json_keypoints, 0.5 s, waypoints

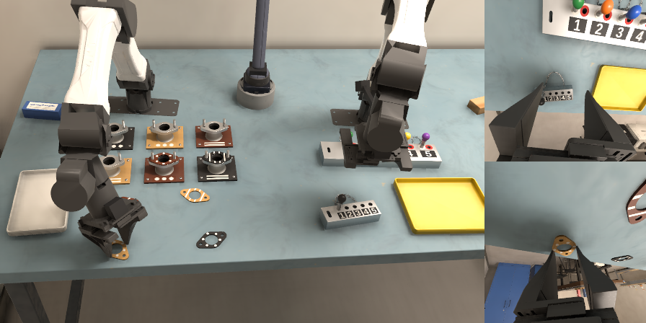R 517 -268 14, 31 39 -87, -78 63 0, 38. L 331 218 112, -4 2 -100, 2 100 2, 75. Camera 1092 -63 793, -73 3 -68, -2 100 6
{"right": {"points": [479.3, -314.9, 117.6, 539.5, -286.7, 13.6, 494.3, -250.1, 13.6]}, "left": {"points": [336.4, 216.0, 232.2, 332.0, 265.7, 113.2, 330.1, 170.7, 111.6]}}

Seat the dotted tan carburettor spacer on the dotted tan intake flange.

{"right": {"points": [437.4, -299.7, 148.5, 487.3, -261.7, 43.3, 445.9, -236.7, 43.9]}, "left": {"points": [336.5, 216.2, 232.2, 332.0, 265.9, 113.2, 330.2, 170.9, 111.6]}}
